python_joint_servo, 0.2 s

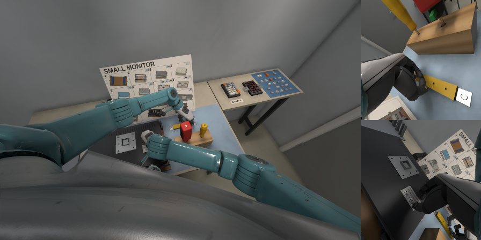R joints 39 -10 -89 84 10 -66 46, 272 210 83, 0 0 -100, 64 77 0, 20, tips 15 29 124, 21 64 125, 4 64 125. L joints 51 13 -66 41 94 -59 -88, 478 87 8, 0 0 -100, 9 100 0, 0, tips 18 -35 106, 19 -53 108, 7 -44 69. Torso joints 429. Base. Head 16 58. Camera 99 18 663, 51 14 -85, 27 -96 0
right.servo_j([0.675, -0.175, -1.561, 1.464, 0.174, -1.159, 0.811])
right.gripper.move(0.020)
right.move_thumb(0.015, 0.029, 0.124)
right.move_index(0.021, 0.064, 0.125)
right.move_middle(0.004, 0.064, 0.125)
left.servo_j([0.885, 0.223, -1.159, 0.710, 1.642, -1.022, -1.528])
left.gripper.move(0.000)
left.move_thumb(0.018, -0.035, 0.106)
left.move_index(0.019, -0.053, 0.108)
left.move_middle(0.007, -0.044, 0.069)
torso.move(0.429)
base.move(0.000, 0.000, 0.000)
head.move(0.272, 1.013)

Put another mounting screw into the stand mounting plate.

right.move_thumb(0.015, 0.029, 0.125)
left.servo_j([0.885, 0.223, -1.159, 0.709, 1.642, -1.022, -1.529])
left.move_thumb(0.018, -0.038, 0.104)
left.move_index(0.020, -0.049, 0.106)
left.move_middle(0.007, -0.044, 0.067)
